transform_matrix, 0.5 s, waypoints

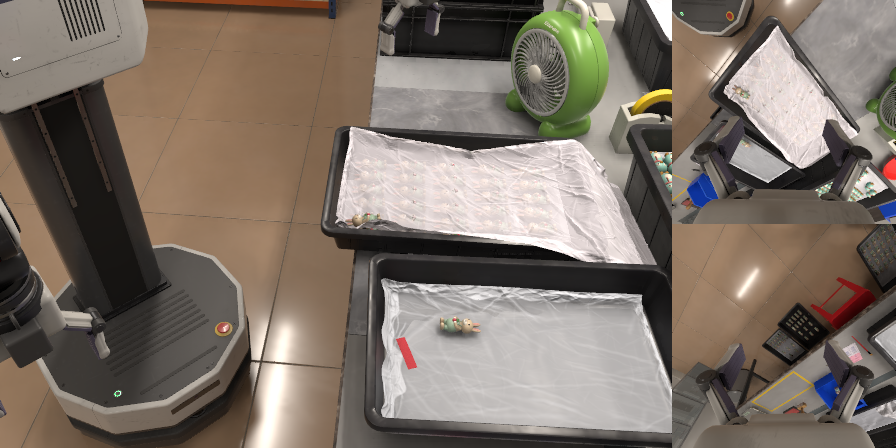R 680 -247 324, 0 0 -100, 0 100 0, 96. L 422 512 328, 0 0 -100, 0 100 0, 96. Camera 1131 -235 890, -55 45 -71, 63 77 0
right matrix: -1.000 0.000 -0.002 0.680 0.000 1.000 -0.002 -0.247 0.002 -0.002 -1.000 0.324; gripper: 0.096
left matrix: -1.000 0.000 -0.004 0.422 0.000 1.000 -0.001 0.512 0.004 -0.001 -1.000 0.328; gripper: 0.096

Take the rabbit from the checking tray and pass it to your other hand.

right matrix: -0.993 0.105 -0.050 0.678 0.105 0.994 0.005 -0.224 0.050 0.000 -0.999 0.318; gripper: 0.065
left matrix: -0.987 0.160 0.002 0.445 0.160 0.987 0.000 0.496 -0.002 0.000 -1.000 0.314; gripper: 0.058
